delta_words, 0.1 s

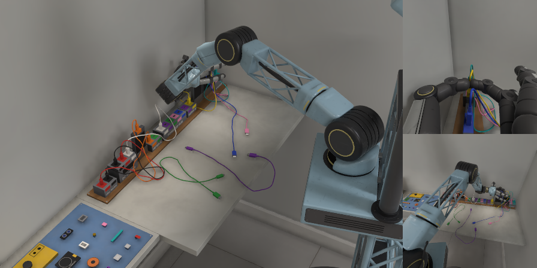R -19 1285 2167, 48 6 87, 87 3 -49, 0, tips 0 -12 158, 30 103 172, 0 8 160, -30 103 172. Base. Camera 2290, -1 61 79, 100 2 0

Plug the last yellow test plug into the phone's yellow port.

R right 4 down 18 away 3 tipnear 1t500517489i500498502m500473480r500498501 B500500500
